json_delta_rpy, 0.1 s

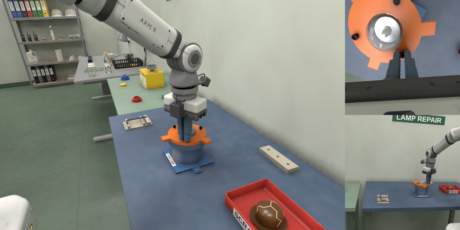R 593 156 111, -1 0 -100, 48 -88 -1, 8. Camera 385 -311 419, 31 85 -42, 93 -36 -4

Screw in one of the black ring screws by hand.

{"arm": {"rotation": {"roll": 0.0, "pitch": 0.0, "yaw": 0.3}, "grip": 0.20}}
